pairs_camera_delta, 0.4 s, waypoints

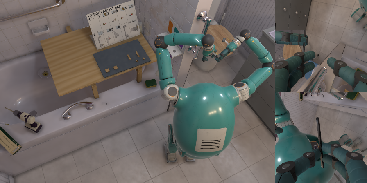R 562 -229 1636, -70 66 28, 32 -6 95, 0, tips 0 -8 145, 12 7 147, -12 8 146. L 476 -229 1553, 31 27 91, -72 70 3, 22, tips 0 20 145, 12 -19 147, -12 -19 147. Base. Camera 2329, 2 -53 -85

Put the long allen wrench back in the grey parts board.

R: position x=-20 y=+36 z=-37 rotation rx=-6.6 ry=+12.6 rz=-3.1 thumb thumb_x=+0 thumb_y=+27 thumb_z=-16 index index_x=+0 index_y=-25 index_z=-14 middle middle_x=+0 middle_y=-23 middle_z=-13 | L: position x=+22 y=+4 z=+14 rotation rx=-2.8 ry=-5.5 rz=+0.0 grip=+1 thumb thumb_x=+0 thumb_y=+0 thumb_z=+0 index index_x=+0 index_y=+0 index_z=+0 middle middle_x=+0 middle_y=+0 middle_z=+0 | base forward=+0 left=+0 turn_left=+0.0
